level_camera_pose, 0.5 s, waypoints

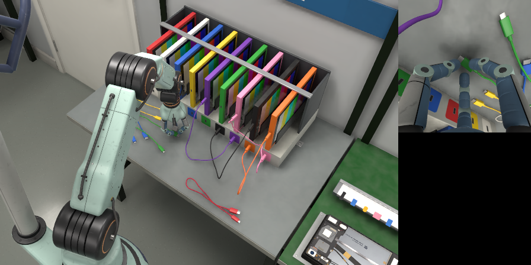R -96 1171 929, 4 100 -1, -92 4 38, 17, tips 0 -16 146, 15 8 146, -15 8 146. Base. Camera 1205, -1 79 62, 100 1 0
R476793482504600499408504538017t500500500i500500500m500500500 B500500500

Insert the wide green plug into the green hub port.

R471793485535592483417539539000t500510496i487494494m512494494
